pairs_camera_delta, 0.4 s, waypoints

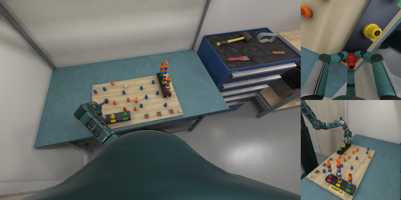R -329 121 831, 0 52 86, 21 84 -50, 21, tips 0 -17 152, 16 9 151, -17 10 152. Base. Camera 839, 0 -51 -86

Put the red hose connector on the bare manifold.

position x=+1 y=+3 z=+1 rotation rx=+0.2 ry=+25.8 rz=+42.5 grip=-15 thumb thumb_x=+0 thumb_y=+26 thumb_z=-15 index index_x=-30 index_y=-16 index_z=-22 middle middle_x=+32 middle_y=-19 middle_z=-23 | base forward=+0 left=+0 turn_left=+0.0
